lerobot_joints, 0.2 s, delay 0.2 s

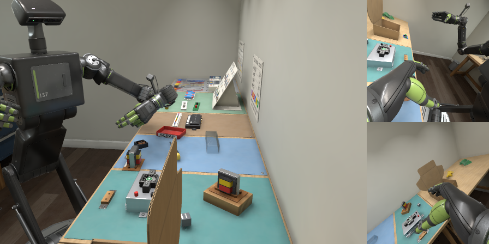R joints 14 54 22 122 -106 63 -112, 476 -307 335, 43 80 -41, 90 -42 11, 96, tips 15 -12 123, 21 106 124, 4 106 125, -13 107 122, -28 104 102. L joints 40 46 -33 96 121 -85 2, 372 132 171, -71 -48 -51, -56 83 0, 88, tips 16 5 124, 24 -98 126, 7 -99 125, -10 -40 66, -21 -39 60. Torso joints 443. Base. Camera 1261 -594 551, -59 74 -33, 78 62 0
{"right_j1.pos": 14.0, "right_j2.pos": 53.5, "right_j3.pos": 22.2, "right_j4.pos": 122.2, "right_j5.pos": -105.7, "right_j6.pos": 63.5, "right_j7.pos": -112.2, "right_grip.pos": 100, "right_thumb_x.pos": 14.9, "right_thumb_y.pos": -12.0, "right_thumb_z.pos": 123.1, "right_index_x.pos": 21.1, "right_index_y.pos": 105.6, "right_index_z.pos": 124.2, "right_middle_x.pos": 3.9, "right_middle_y.pos": 106.3, "right_middle_z.pos": 125.3, "right_ring_x.pos": -12.5, "right_ring_y.pos": 106.7, "right_ring_z.pos": 121.6, "right_little_x.pos": -28.1, "right_little_y.pos": 104.4, "right_little_z.pos": 102.2, "left_j1.pos": 39.9, "left_j2.pos": 45.6, "left_j3.pos": -33.3, "left_j4.pos": 96.1, "left_j5.pos": 120.7, "left_j6.pos": -84.7, "left_j7.pos": 1.7, "left_grip.pos": 92, "left_thumb_x.pos": 15.5, "left_thumb_y.pos": 4.9, "left_thumb_z.pos": 124.2, "left_index_x.pos": 23.7, "left_index_y.pos": -98.1, "left_index_z.pos": 125.5, "left_middle_x.pos": 6.6, "left_middle_y.pos": -98.6, "left_middle_z.pos": 125.1, "left_ring_x.pos": -9.6, "left_ring_y.pos": -40.3, "left_ring_z.pos": 66.3, "left_little_x.pos": -21.0, "left_little_y.pos": -38.8, "left_little_z.pos": 59.7, "t1.pos": 443.1, "forward.pos": 0.0, "left.pos": 0.0, "turn_left.pos": 0.0}

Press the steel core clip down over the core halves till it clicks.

{"done": true}
